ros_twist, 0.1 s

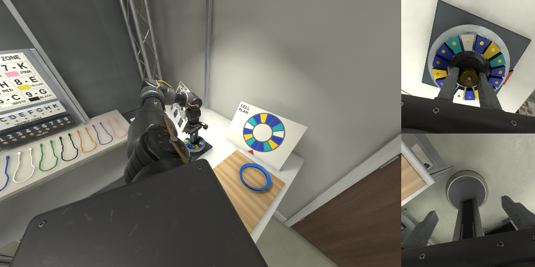R 304 -88 332, 0 0 -100, 0 -100 0, 110. L 305 713 86, 1 0 -100, -89 -46 -1, 33. Base. Head 67 41. Camera 83 78 719, 29 69 -66, 92 -39 0

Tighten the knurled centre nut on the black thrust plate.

right_twist: {linear: {x: 0.000, y: 0.000, z: 0.000}, angular: {x: 0.00, y: 0.00, z: 0.00}}
right_gripper: {position: 0.110}
left_twist: {linear: {x: -0.001, y: -0.008, z: -0.001}, angular: {x: 0.00, y: 0.01, z: 0.79}}
left_gripper: {position: 0.041}
cmd_vel: {linear: {x: 0.000, y: 0.000}, angular: {z: 0.00}}
head: {pan: 0.00, tilt: 0.00}
